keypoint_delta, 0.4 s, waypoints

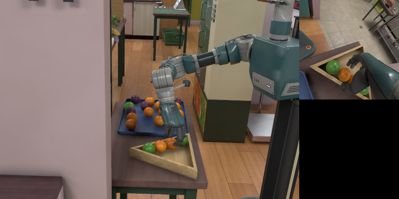R 104 592 1110, -11 97 20, 50 22 -84, 54, tips 15 12 125, 24 81 125, 6 81 125, -10 40 66, -21 40 59. Camera 1419, 1 37 93, 100 -3 0

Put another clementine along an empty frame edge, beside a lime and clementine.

R498473562478486515490502517t500500500i500500500m500500500r500500500l500500500
